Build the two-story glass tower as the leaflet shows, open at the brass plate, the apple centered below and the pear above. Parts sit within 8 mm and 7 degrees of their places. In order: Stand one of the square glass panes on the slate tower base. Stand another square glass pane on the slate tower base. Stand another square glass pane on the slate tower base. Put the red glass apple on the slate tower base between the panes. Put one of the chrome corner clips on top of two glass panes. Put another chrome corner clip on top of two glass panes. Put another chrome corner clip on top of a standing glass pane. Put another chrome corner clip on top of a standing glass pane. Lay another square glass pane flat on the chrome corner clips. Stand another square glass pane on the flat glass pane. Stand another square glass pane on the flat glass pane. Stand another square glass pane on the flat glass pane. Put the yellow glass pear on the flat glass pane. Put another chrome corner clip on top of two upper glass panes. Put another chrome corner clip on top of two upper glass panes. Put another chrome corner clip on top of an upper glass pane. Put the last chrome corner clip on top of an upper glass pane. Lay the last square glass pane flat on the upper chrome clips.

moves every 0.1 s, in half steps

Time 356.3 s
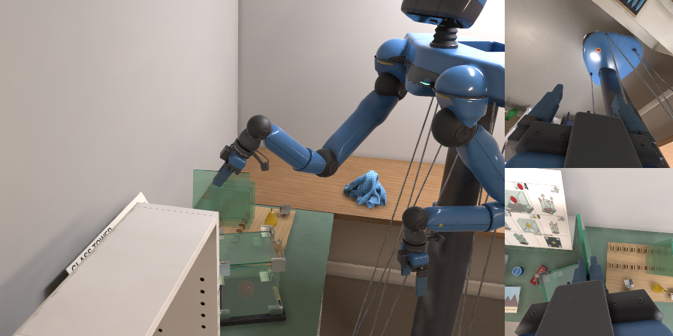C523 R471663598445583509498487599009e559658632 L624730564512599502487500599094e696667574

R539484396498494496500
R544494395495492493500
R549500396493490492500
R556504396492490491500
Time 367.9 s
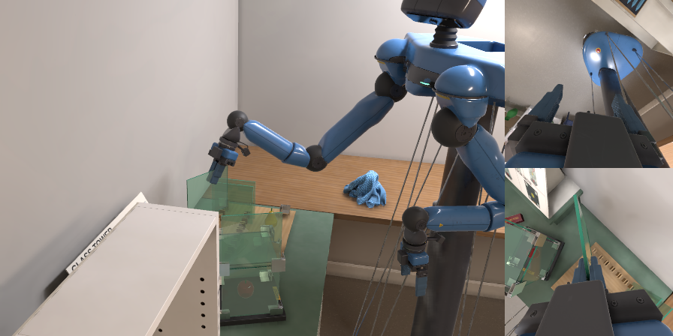C523 R462681641462588473430492571009e555666664 L623730564512599502487500599094e696667574

R493436408508454506500
R494436407508456506500
R497438406507456508500
R498444405505454507500
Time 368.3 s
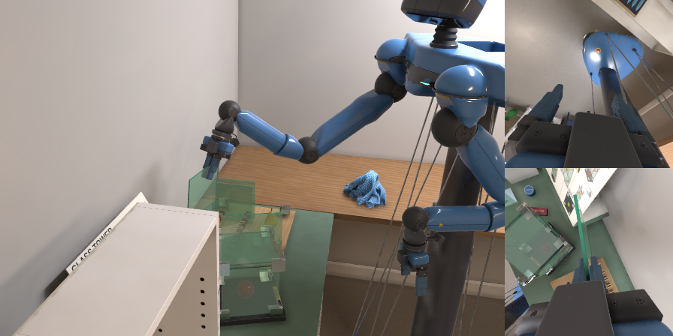C523 R460668620469589466410485542009e546655655 L623730564512599502487500599094e696667574

R502454400503454502500
R509466398498454499500
R522486398493454492500
R532504403487456485500
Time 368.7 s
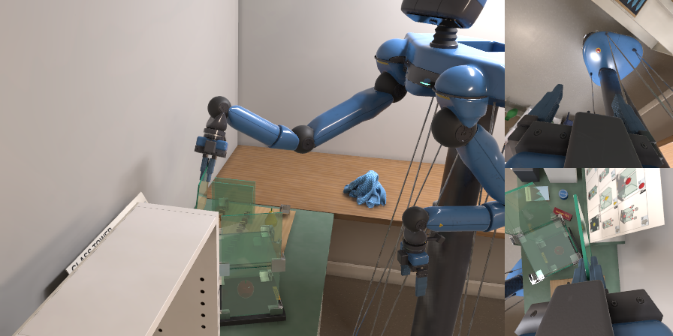C523 R462662597485589457401487507009e540641646 L623730564512599502487500599094e696666574

R539514418484464482500
R537518440484474482500
R528528464487484487500
R515534484492492494500
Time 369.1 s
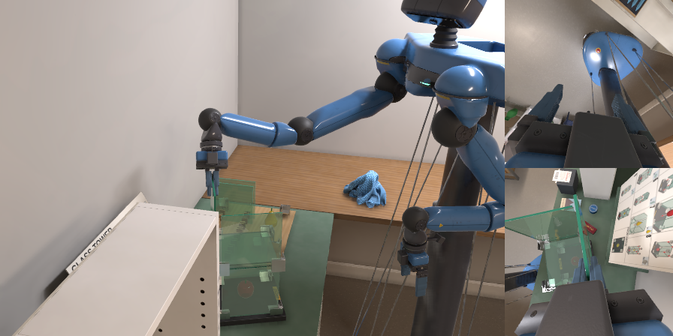C523 R469667582507584446401499486009e539633642 L623730563512599502487500599094e696666574

R505522497
hold
R500498503
hold
R502498501
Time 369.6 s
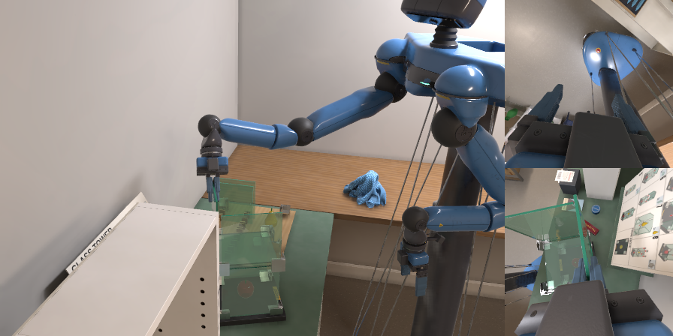C523 R469670582508584446401500485009e539634642 L623730564512599502487500599094e696667574

R500500500498502499500
R499504502
R500506503498502499500
R502506501
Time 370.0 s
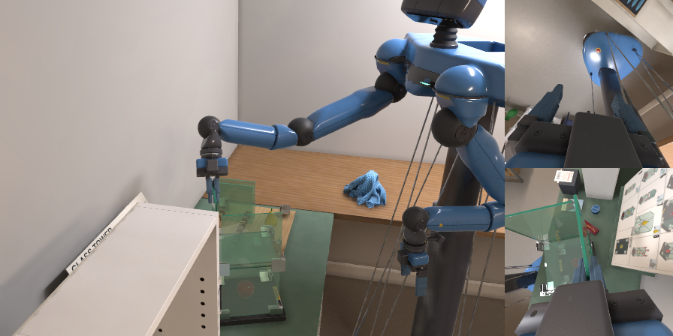C523 R469671582508583445401500486009e539634642 L623730564512599502487500599094e696667574

R500508500
R500510500
R502514501
R499518504
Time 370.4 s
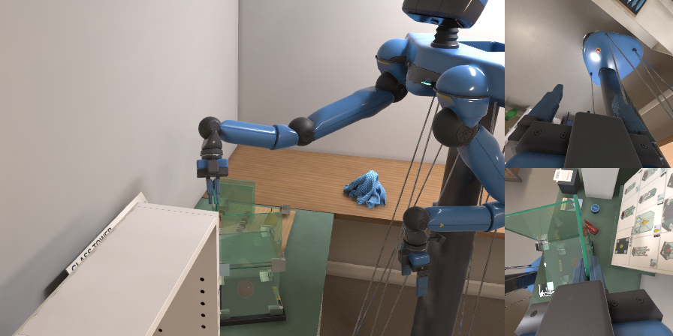C523 R470672582507584446401500486009e539634642 L624730564512599502487500599094e696666574

R496500502498500499500
hold
hold
hold
